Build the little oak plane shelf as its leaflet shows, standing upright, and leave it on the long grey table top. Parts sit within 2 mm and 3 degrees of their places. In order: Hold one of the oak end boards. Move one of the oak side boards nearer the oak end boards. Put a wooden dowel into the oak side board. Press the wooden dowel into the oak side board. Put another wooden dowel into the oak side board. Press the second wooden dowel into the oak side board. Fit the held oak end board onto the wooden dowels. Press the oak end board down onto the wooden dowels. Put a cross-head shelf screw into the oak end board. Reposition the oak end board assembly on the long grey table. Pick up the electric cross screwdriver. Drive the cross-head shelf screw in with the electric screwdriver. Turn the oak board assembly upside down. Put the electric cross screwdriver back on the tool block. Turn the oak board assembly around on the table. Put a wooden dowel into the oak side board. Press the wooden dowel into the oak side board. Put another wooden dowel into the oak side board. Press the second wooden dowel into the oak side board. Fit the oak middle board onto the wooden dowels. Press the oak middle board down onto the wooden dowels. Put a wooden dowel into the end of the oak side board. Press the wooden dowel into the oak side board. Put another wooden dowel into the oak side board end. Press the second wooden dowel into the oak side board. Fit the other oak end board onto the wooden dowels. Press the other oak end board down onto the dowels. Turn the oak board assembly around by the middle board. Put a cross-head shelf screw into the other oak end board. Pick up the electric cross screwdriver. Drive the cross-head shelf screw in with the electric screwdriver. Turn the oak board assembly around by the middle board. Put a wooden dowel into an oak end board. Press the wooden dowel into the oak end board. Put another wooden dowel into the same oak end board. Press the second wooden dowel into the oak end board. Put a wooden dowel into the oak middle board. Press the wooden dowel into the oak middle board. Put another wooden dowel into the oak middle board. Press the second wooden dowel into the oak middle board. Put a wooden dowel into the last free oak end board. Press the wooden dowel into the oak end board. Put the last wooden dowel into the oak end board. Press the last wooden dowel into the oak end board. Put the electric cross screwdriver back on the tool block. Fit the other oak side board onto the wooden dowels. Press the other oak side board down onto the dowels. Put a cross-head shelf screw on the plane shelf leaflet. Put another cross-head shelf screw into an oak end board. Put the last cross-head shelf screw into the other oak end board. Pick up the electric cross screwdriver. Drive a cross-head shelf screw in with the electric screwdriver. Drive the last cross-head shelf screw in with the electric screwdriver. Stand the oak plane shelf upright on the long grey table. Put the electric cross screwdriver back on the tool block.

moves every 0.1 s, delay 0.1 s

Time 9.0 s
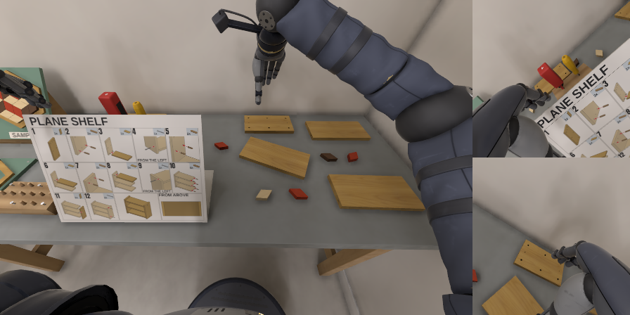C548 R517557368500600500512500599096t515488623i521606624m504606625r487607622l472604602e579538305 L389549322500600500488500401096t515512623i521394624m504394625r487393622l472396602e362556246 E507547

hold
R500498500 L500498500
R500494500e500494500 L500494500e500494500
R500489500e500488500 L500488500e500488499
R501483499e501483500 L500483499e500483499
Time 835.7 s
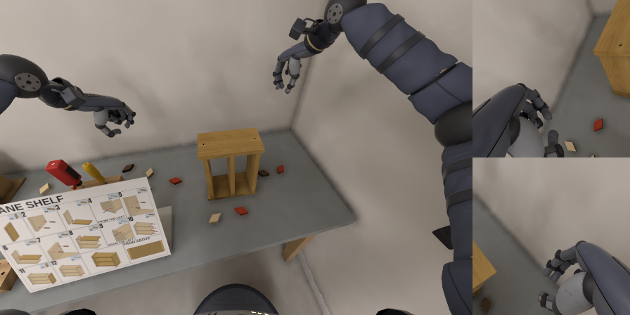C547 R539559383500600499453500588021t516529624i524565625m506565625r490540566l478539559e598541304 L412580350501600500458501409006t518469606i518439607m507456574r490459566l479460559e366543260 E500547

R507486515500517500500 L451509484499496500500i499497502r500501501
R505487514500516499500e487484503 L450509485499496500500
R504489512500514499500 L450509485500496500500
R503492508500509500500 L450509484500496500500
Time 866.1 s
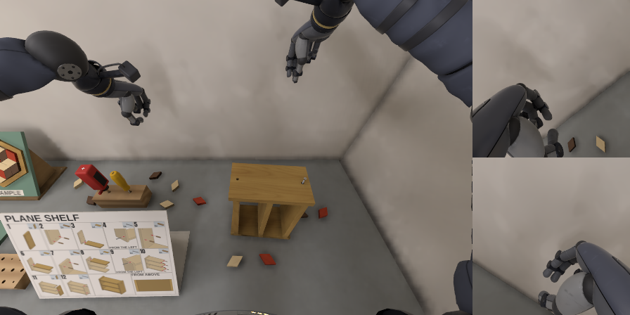C547 R540547371500600500496500600020t516529624i523564625m506565625r490540566l478539559e600530299 L432572353501600500491500400006t518468606i518438608m506456574r490460566l479461560e374525269 E500547

R503497493 B499500510
B499500521
B500500531
R496502504 B500500540
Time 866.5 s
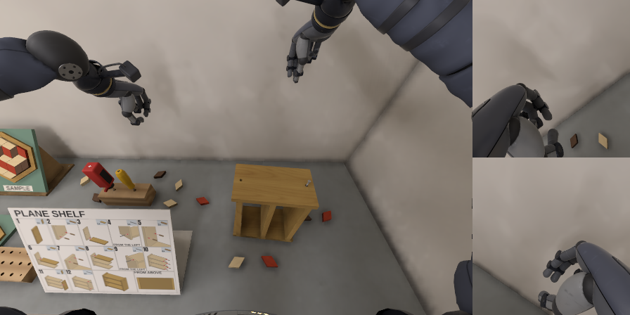C547 R541546371500600500497500600020t516529624i523564625m506565625r490540566l478539559e599530301 L432571354500600500491500400006t518468606i518438608m506456574r490460566l479461560e373525271 E500547

L497502502 B500500549
R498500499 B500500556
L499498496 B500500562
B500500568
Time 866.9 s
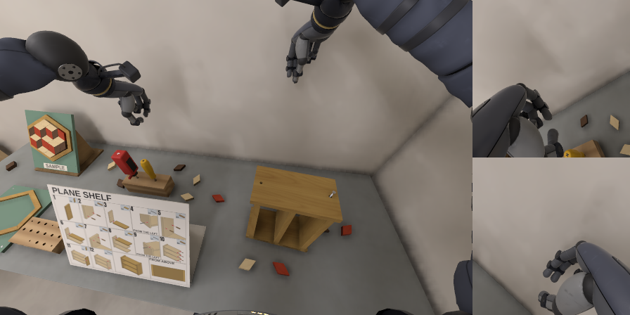C547 R540547371500600500497500600020t516529624i523564625m506565625r490540566l478539559e600530299 L432572353500600500491500400006t518468606i518438608m506456574r490460566l479461560e374525269 E500547

R499499500 B500500573
B500500576
R499500501 B500500578
B500500580
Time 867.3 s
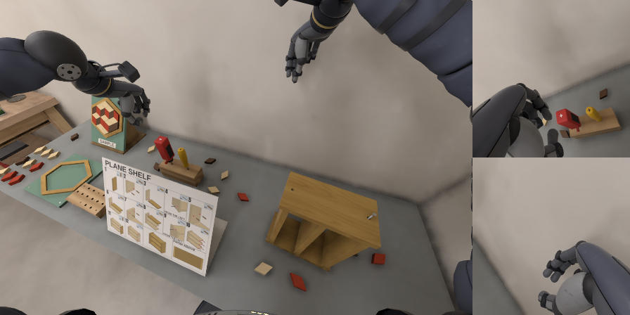C547 R540546371500600500496500600020t516529624i523564625m506565625r490540566l478539559e599530300 L432571353500600500491500400006t518468606i518438608m506456574r490460566l479461560e374525269 E500547

L500499498 B500500580
B500500578
B500500575
B500500572
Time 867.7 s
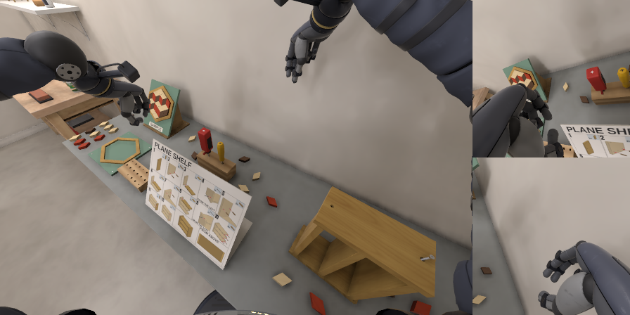C547 R540546371500600500496500600020t516529624i523564625m506565625r490540566l478539559e600530300 L432571353500600500491500400006t518468606i518438608m506456574r490460566l479461560e374525270 E500547

B500500567
B500500561
B500500554
R502500499 B500500546
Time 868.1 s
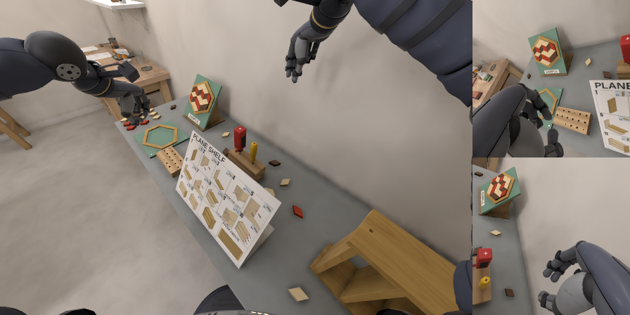C547 R540546371500600500497500600020t516529624i523564625m506565625r490540566l478539559e600530300 L432571353500600500491500400006t518468606i518438608m506456574r490460566l479461560e374525269 E500547

L502500500 B500500538
B500500529
R502500500 B500500519
B500500509
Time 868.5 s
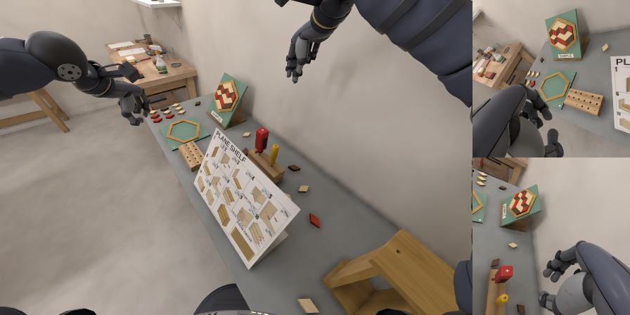C547 R540546371500600500497500600020t516529624i523564625m506565625r490540566l478539559e600530300 L432571353501600500491500400006t518468606i518438608m506456574r490460566l479461560e374525270 E500547

R502500499 L502499501
hold
R501500500 L501500500
hold
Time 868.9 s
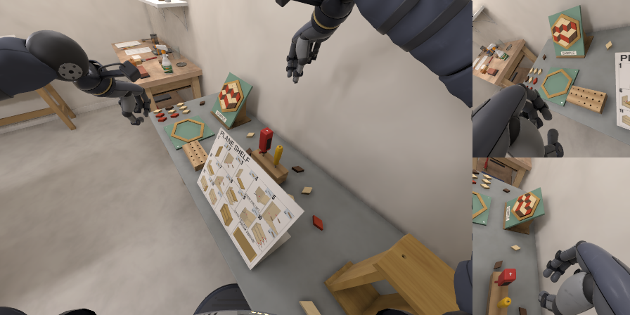C547 R541547371500600500497500600020t516529624i523564625m506565625r490540566l478539559e600530300 L432571353500600500491500400006t518468606i518438608m506456574r490460566l479461560e374525270 E500547

hold
hold
hold
hold
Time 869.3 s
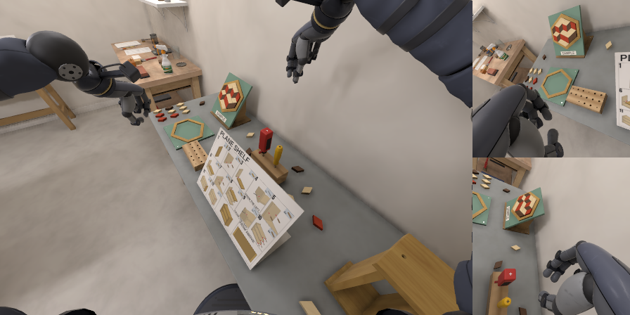C547 R541546371500600500497500600020t516529624i523564625m506565625r490540566l478539559e600530300 L432572353500600500491500400006t518468606i518438608m506456574r490460566l479461560e374525270 E500547

Ri500501500
Rt499494501i500508502m499496497
Rt499482503i498521503m499484484
Rt499468501i496533501m499480468
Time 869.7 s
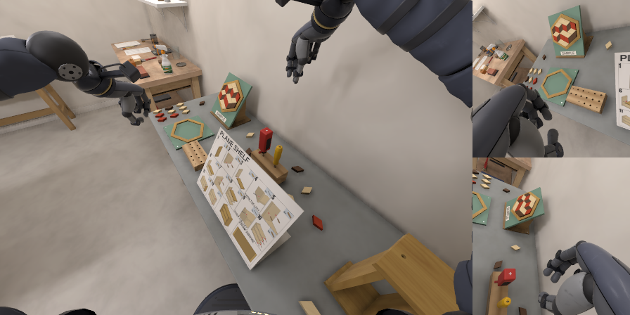C547 R541547371500600500497500600025t515526625i523570626m506562623r490540566l478539559e600530300 L432571353500600500491500400006t518468606i518438608m506456574r490460566l479461560e374525270 E500547

Rt500466498i495531497m500486462
Rt501476496i494519495m501497470
Rm501500484
Rt500496499m501499492
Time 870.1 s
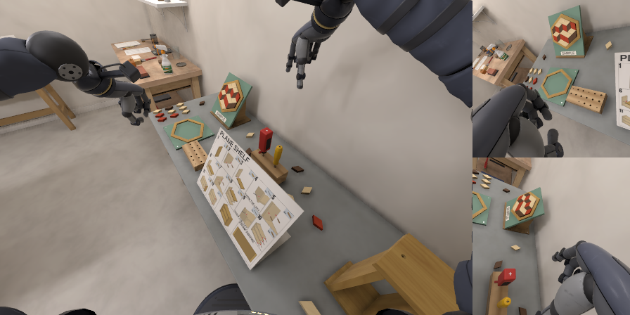C547 R541547371500600500497500600069t515490624i517603625m506545580r490540566l478539559e600530300 L432571353500600500491500400006t518468606i518438608m506456574r490460566l479461560e374525270 E500547

hold
hold
Re502490495
Re503479490
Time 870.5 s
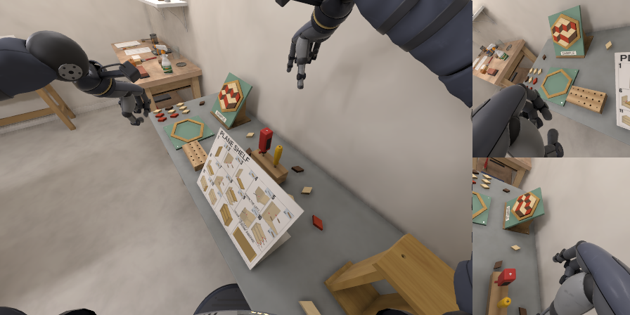C547 R541547371500600500496500600070t515487623i516601625m507543575r490540566l478539559e600530300 L432571353500600500491500400006t518468606i518438608m506456574r490460566l479461560e374525270 E500547

Re502477489
Re501478489
Re499478489
Re498478489
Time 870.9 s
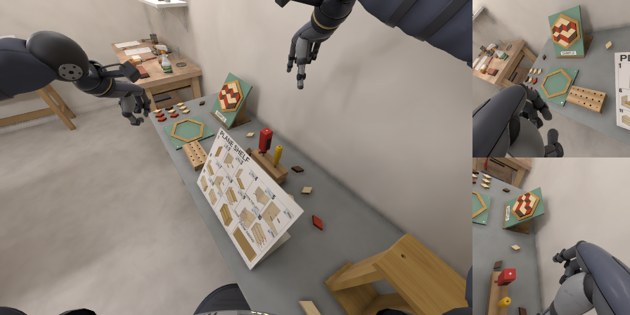C547 R541547371500600500496500600070t515488623i516601625m507543574r490540566l478539559e601521296 L432571353500600500491500400006t518468606i518438608m506456574r490460566l479461560e374525270 E500547

Re497478489
Re495478489
hold
Re499494496
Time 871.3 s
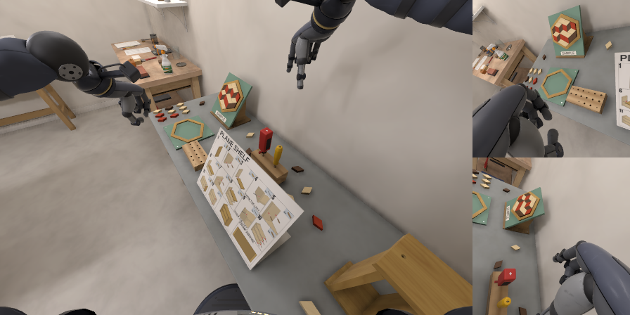C547 R541546371500600500497500600070t515488623i516601625m507543574r490540566l478539559e599511291 L432572353500600500491500400006t518468606i518438608m506456574r490460566l479461560e374525270 E500547

hold
hold
hold
R502507495500494500500t500504501i499498500
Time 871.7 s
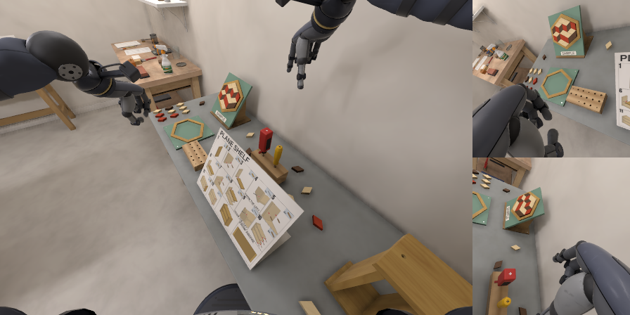C547 R541547371500600500497500600070t515488623i516601625m507543574r490540566l478539559e599509290 L432571353500600500491500400006t518468606i518438608m506456574r490460566l479461560e374525270 E500547

R504516489500488500500t500512501i499490500
R506521486500484500500t500514501i500490500
R507523485500482500500t500511500i500493498
R507524484500482500500t500507496i500491488
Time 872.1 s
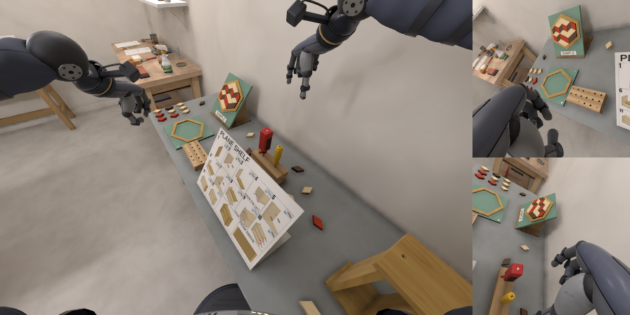C547 R542554367500600500478500597051t515501625i515590626m507543574r490540566l478539559e605514288 L432571353500600500491500400006t518468606i518438608m506456574r490460566l479461560e374525270 E500547

R506524484500482500500t500509490i501489482
R506524484500482500500t501512483i501490485
R506524484499482500500t500510486i501491493e517517490
R506523485499482501500t501511492i501490499e515517491
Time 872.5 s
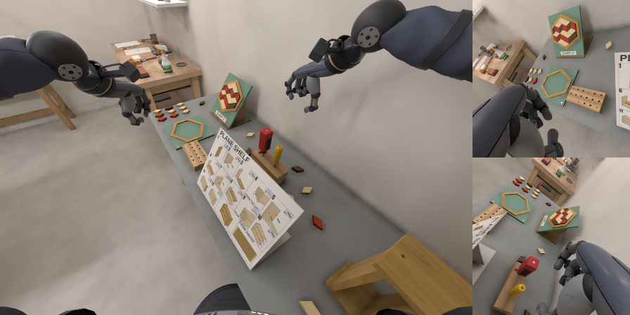C547 R545564359500600501452500588031t516514612i516577608m507543574r490540566l478539559e615523284 L432571353500600500491500400006t518468606i518438608m506456574r490460566l479461560e374525270 E500547

R506524485500482501500t501510497i502488500e514517491
R506524484500482500500t502512499i501495500e513519492
R506524484500482500500i501495500e511518493
R505526485500481500500t500505500i500497500
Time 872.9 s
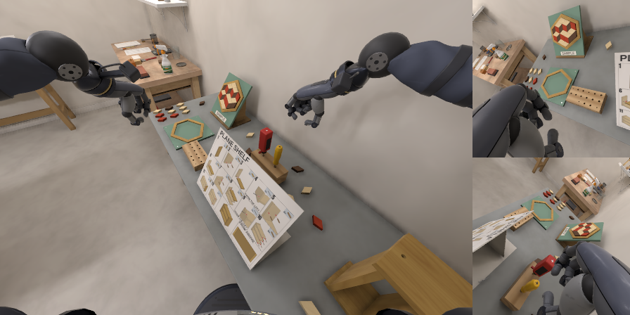C547 R548575352500600500429500571012t517527607i518566608m507543574r490540566l478539559e621531280 L432571353500600500491500400006t518468606i518438608m506456574r490460566l479461560e374525270 E500547

R503528486500481500500t499500500i500499499
R499532488500482500500t500503498i502491496m500500498r500500499l501500499
R496536489501482500500t500499500i500499500m499500500r500500501l501500500
R493540491502482501500t501505498i501495499m499500500r500500499
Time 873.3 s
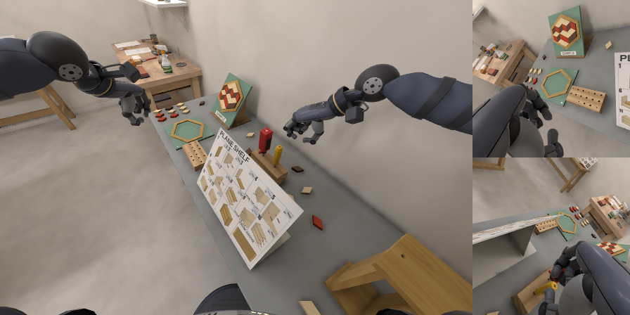C547 R548588347500600501412500548005t517531606i519559606m507543573r490540566l479539559e624539279 L432572353500600500491500400006t518468606i518438608m506456574r490460566l479461560e374525270 E500547

R491542492502482501500t500500501i499503502r500500501l500500501e496516509
R489544493502482500500
R488545493502482500500t500499501i499503501
R488545493502482501500
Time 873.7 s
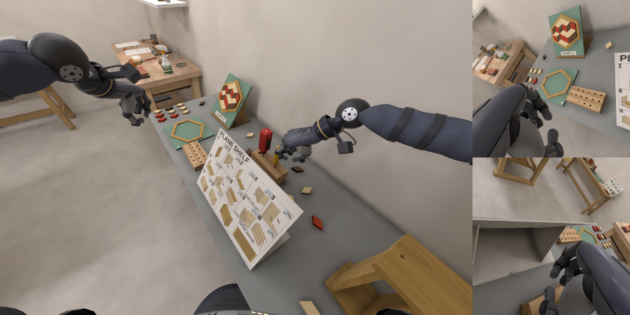C547 R544608343499600504402498522005t517532606i518561608m506543574r490540566l479539560e623547282 L432572353500600500491500400006t518468606i518438608m506456574r490460566l479461560e374525270 E500547

R489545493502482501500
R488546494503482501500e487521515
R486547495503483501500
R482547499502487500500
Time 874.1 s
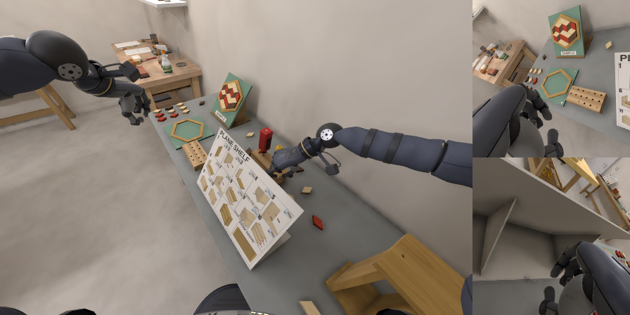C547 R538627341496600506400496494006t518532606i518562608m506543574r490540567l479539560e618556288 L432571353500600500491500400006t518468606i518438608m506456574r490460566l479461560e374525270 E500547

R478546503502491500500
R476546506502495500500e474526517
R475545507501497501500e472525516
R478539506501498501500
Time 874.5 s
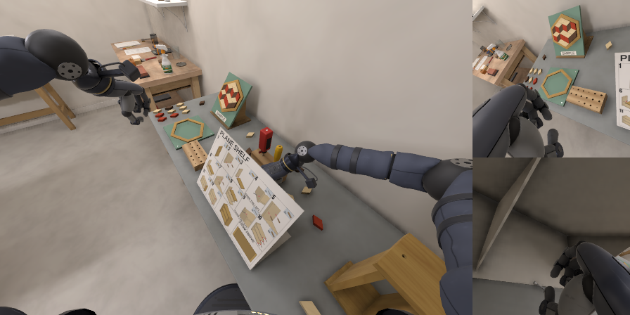C547 R528649342495600508402496482006t518532606i518562608m506543574r490540567l479539560e608569296 L432571353500600500491500400006t518468606i518438608m506456574r490460566l479461560e374525270 E500547

R483531505501498500500
R490516504
R497505501
hold
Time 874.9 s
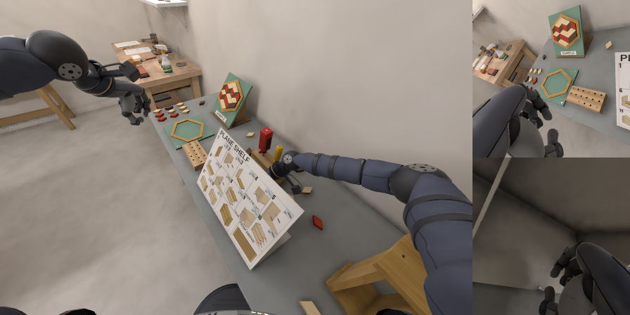C547 R522659344494600508402496479006t518532606i518562608m506543574r490540567l479539560e599577300 L432571353500600500491500400006t518468606i518438608m506456574r490460566l479461560e374525270 E500547

hold
hold
hold
hold
R501500501
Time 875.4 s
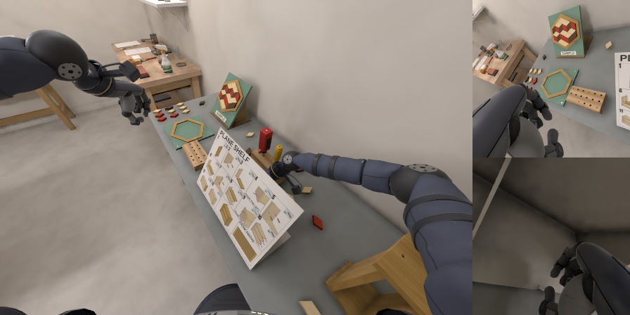C547 R522659344494599508402496480006t518532606i518562608m506543574r490540567l479539560e599577300 L432571353500600500491500400006t518468606i518438608m506456574r490460566l479461560e374525270 E500547

hold
R500500500
hold
hold
R501509503497498498500
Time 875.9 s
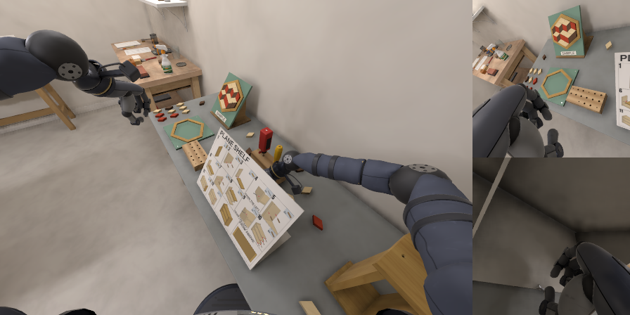C547 R522659344494599508402496480006t518532606i518562608m506543574r490540567l479539560e599577300 L432571353500600500491500400006t518468606i518438608m506456574r490460566l479461560e374525270 E500547

R501518505495497496500
R500518504496498497500
R500514502
R501508500
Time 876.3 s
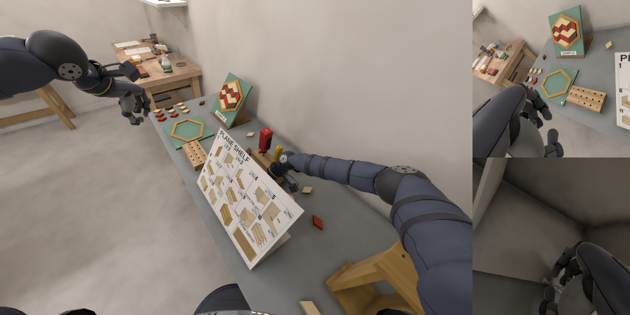C547 R523666346498600503403499477006t518532606i518562608m506543574r490540567l479539560e593581301 L432571353500600500491500400006t518468606i518438608m506456574r490460566l479461560e374525270 E500547

R501502499
hold
hold
R500501500
